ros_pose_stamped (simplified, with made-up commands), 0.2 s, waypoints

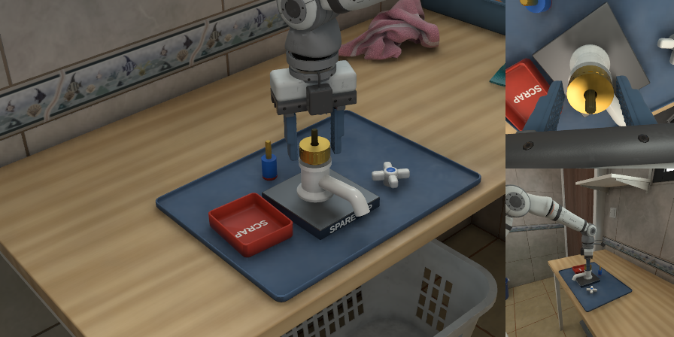R 633 -147 100, 0 0 -100, -80 -61 0, 53. Camera 247 750 698, 40 -74 -54, -89 -45 -6
pose: {position: {x: 0.6330, y: -0.1466, z: 0.1000}, orientation: {x: 0.896, y: -0.444, z: 0.000, w: 0.002}}
gripper: {position: 0.0531}

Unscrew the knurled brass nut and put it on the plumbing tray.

pose: {position: {x: 0.6332, y: -0.1466, z: 0.1002}, orientation: {x: 0.765, y: -0.644, z: -0.001, w: 0.002}}
